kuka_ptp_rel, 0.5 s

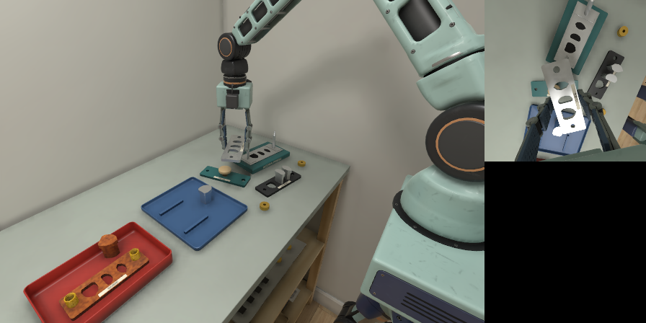R joints 22 40 14 90 -11 52 58, 560 -109 134, -2 1 -100, -88 -47 1, 57. Torso joints 432. Base. Camera 98 471 514, 51 -68 -52, -80 -61 1

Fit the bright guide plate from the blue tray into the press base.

PTP_REL {A1 5.98, A2 3.05, A3 -6.18, A4 -10.55, A5 5.20, A6 6.61, A7 13.33}
GRIP(48.5)
